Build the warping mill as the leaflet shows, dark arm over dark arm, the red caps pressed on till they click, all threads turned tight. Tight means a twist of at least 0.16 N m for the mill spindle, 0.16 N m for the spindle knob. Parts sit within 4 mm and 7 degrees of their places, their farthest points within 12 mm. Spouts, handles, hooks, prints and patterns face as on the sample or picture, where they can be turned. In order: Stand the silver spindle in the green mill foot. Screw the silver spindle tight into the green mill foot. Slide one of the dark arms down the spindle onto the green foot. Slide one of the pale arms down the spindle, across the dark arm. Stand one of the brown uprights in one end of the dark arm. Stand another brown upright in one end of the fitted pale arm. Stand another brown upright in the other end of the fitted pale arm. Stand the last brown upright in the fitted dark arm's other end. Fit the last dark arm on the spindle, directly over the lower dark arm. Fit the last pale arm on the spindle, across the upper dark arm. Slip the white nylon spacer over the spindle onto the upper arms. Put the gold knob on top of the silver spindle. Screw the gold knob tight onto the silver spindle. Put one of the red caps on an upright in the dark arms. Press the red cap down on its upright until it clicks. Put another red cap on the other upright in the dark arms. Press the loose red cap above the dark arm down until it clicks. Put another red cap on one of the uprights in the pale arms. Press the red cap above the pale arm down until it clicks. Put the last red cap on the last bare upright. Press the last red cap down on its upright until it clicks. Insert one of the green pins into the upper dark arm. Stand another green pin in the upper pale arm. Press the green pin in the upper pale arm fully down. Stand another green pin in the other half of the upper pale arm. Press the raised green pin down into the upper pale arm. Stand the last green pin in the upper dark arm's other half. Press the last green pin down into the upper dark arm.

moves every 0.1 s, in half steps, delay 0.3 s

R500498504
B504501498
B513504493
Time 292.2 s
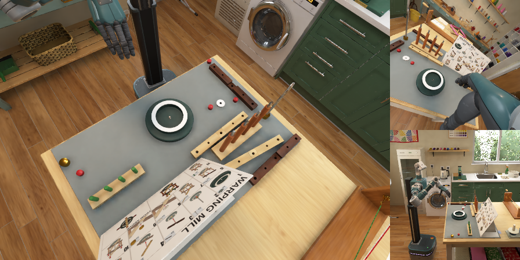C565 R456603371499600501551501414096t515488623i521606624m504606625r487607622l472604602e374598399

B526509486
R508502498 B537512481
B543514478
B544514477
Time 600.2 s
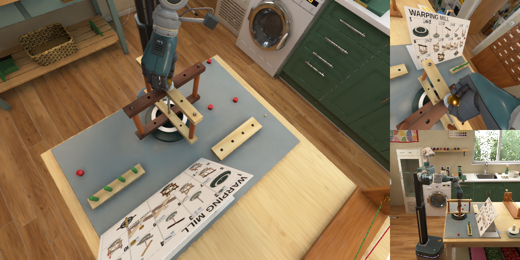C565 R492612343510598516455518413023t513528624i521565625m503567625r488561622l473564610e419537356

R498498502502528502500
hold
hold
Rt503514496i499494498m500494498
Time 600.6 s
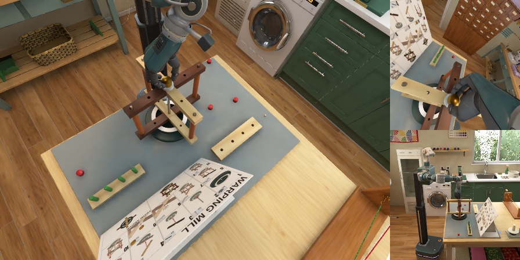C565 R491612343516598507413518453023t514528624i521565625m504567625r488561622l473564610e427539355

Rt501505499i500498500m500498500
Rt500499500i500501500m500501500
Rt500499500i500501500r500502500l500502500
Rt500499500i500502500m500502500r500503500l500503500
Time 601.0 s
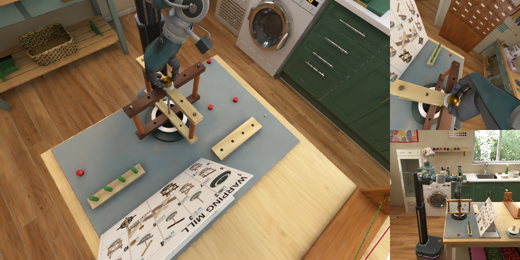C565 R491612343516598507412518457023t515528624i521565625m504567625r488561622l473564610e427540355

Rt500499500i500503500m500503500r500503500l500504500
Rt500495500i500505500m500505500r500506500l500506500
Rt501494500i500505500r500510500l500510500
Rt501496500
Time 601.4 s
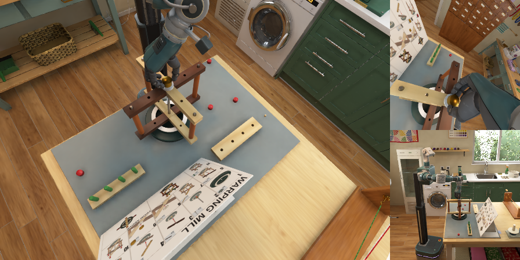C565 R491612343516598508412518457027t514525624i521567625m503568626r488563622l473565610e427540355

hold
R502500504500496500500
R504500504500476500500
R504500504498450500500
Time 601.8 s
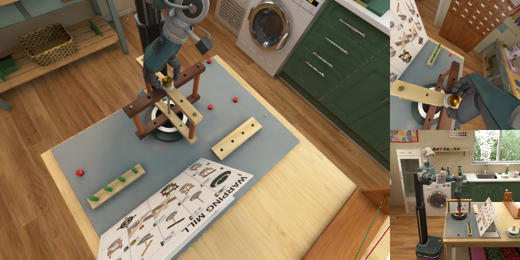C565 R491612343516598508412518457037t515520624i521572625m503573626r488572622l473575610e427540355

R504500504498424500500e470486505
R504500504500406500500
R504498504500398500500
R504498506500398500500e442494512
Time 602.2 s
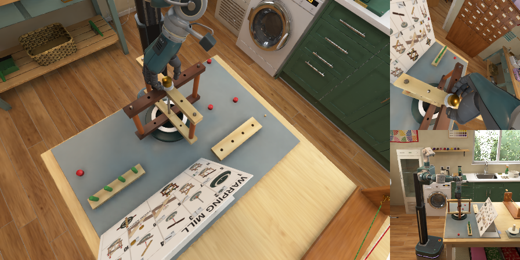C565 R492612343514598510421518441038t515520624i521573625m503573626r488574622l473576610e425539355

R504498506498396502500
R506498508498396500500
R504500508500396500500e439504518
R502500508500396500500e449502518
